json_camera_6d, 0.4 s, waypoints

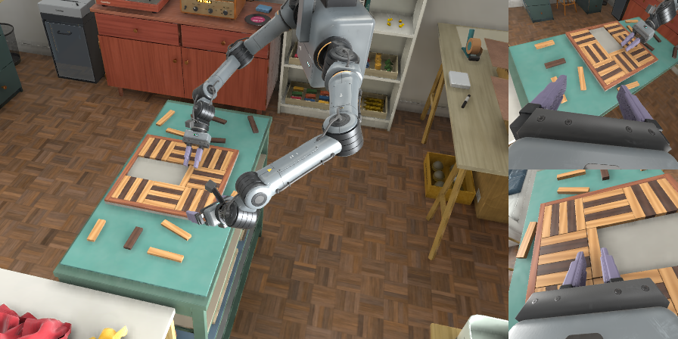R -238 -22 1767, -21 97 -15, -97 -19 16, 29. L -145 114 1390, -53 -2 85, 78 -40 48, 94. Base. Camera 1234, 4 -74 -67
{"right": {"position": [-0.238, -0.022, 1.767], "rotation": [-0.122, -0.178, -0.976, -0.969, -0.192, 0.156], "gripper": 0.029}, "left": {"position": [-0.145, 0.114, 1.390], "rotation": [-0.328, -0.918, -0.223, 0.784, -0.396, 0.478], "gripper": 0.094}, "base": [0.000, 0.000, 0.000]}

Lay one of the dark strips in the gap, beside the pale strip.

{"right": {"position": [-0.204, -0.083, 1.783], "rotation": [-0.075, -0.171, -0.982, -0.984, -0.144, 0.101], "gripper": 0.038}, "left": {"position": [-0.145, 0.114, 1.390], "rotation": [-0.328, -0.918, -0.223, 0.784, -0.396, 0.478], "gripper": 0.094}, "base": [0.000, 0.000, 0.000]}
